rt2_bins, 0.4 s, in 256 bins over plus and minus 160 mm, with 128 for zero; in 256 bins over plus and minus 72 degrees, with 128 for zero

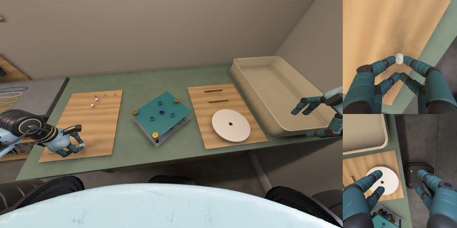R 314 -421 1039, 0 -1 -100, -100 -1 0, 63, tips 19 -40 131, 19 40 131, -19 40 131, -19 -40 131. L 258 431 848, 0 0 -100, -86 -51 0, 11, tips 19 13 130, 19 -15 131, -19 -6 130, -19 6 130. Base. Camera 120 3 1351, 55 2 -83, 4 -100 0

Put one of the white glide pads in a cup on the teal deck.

0 128 128 128 128 128 128 108 128 128 128 128 128 128 128 128 128 128 128 128 172 65 152 128 128 99 255 128 128 128 128 128 128 128 128 128 128 128 128 128 128 128
